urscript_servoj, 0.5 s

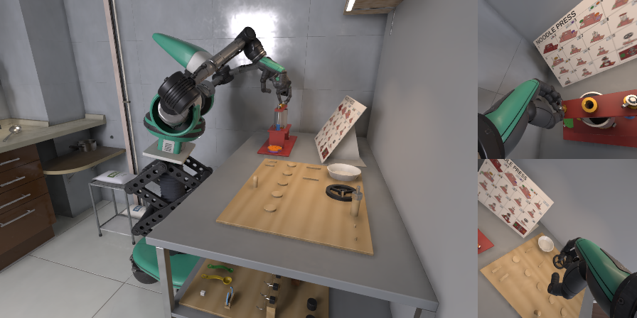R joints 151 66 -95 114 -86 90 -132, 470 -234 328, 6 0 -100, 100 1 6, 17, tips 17 24 106, 17 70 108, 6 43 74, -10 40 66, -21 39 59. L joints 147 59 -111 109 85 -78 56, 551 241 233, 0 0 -100, -99 -15 0, 9, tips 14 -35 124, 23 -63 125, 7 -56 124, -10 -40 65, -21 -39 58. Torso joints 162. Base. Camera 392 -1259 447, -5 94 -35, 100 6 0
servoj([2.6362, 1.1532, -1.6518, 1.9967, -1.5026, 1.5784, -2.3089]) # right
rq_move(210) # right
set_thumb([0.017, 0.024, 0.106]) # right
set_index([0.017, 0.070, 0.108]) # right
set_middle([0.006, 0.043, 0.074]) # right
set_ring([-0.010, 0.040, 0.066]) # right
set_little([-0.021, 0.039, 0.059]) # right
servoj([2.5664, 1.0322, -1.9430, 1.8944, 1.4862, -1.3694, 0.9834]) # left
rq_move(232) # left
set_thumb([0.014, -0.035, 0.124]) # left
set_index([0.023, -0.063, 0.125]) # left
set_middle([0.007, -0.056, 0.124]) # left
set_ring([-0.010, -0.040, 0.065]) # left
set_little([-0.021, -0.039, 0.058]) # left
set_torso([0.162])
set_base([0.000, 0.000, 0.0000])

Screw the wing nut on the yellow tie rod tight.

servoj([2.6360, 1.1615, -1.6519, 1.9994, -1.5029, 1.5777, -2.3133]) # right
rq_move(209) # right
set_index([0.017, 0.069, 0.108]) # right
servoj([2.4061, 1.0956, -1.8178, 1.6556, 2.0376, -1.2156, -0.2839]) # left
rq_move(255) # left
set_thumb([0.022, -0.079, 0.097]) # left
set_index([0.020, -0.038, 0.114]) # left
set_middle([0.005, -0.041, 0.117]) # left
set_ring([-0.009, -0.040, 0.059]) # left
set_little([-0.020, -0.040, 0.055]) # left
set_base([0.000, 0.000, -0.0004])
